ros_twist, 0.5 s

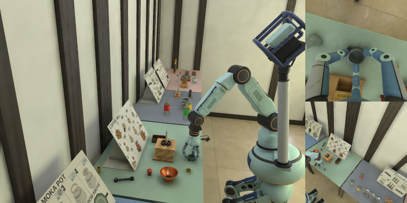R 373 259 25, 0 -1 -100, 7 100 -1, 43, tips 0 -30 146, 25 14 146, -26 15 146. Base. Camera 151 1515 855, 34 -87 -36, -93 -37 3

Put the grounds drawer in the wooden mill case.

twist: {linear: {x: -0.003, y: 0.012, z: 0.041}, angular: {x: 0.00, y: 0.00, z: 0.00}}
gripper: {position: 0.028}
thumb: {thumb_x: 0.000, thumb_y: 0.000, thumb_z: 0.000}
index: {index_x: 0.000, index_y: 0.000, index_z: 0.000}
middle: {middle_x: 0.000, middle_y: 0.000, middle_z: 0.000}
cmd_vel: {linear: {x: 0.000, y: 0.000}, angular: {z: 0.000}}
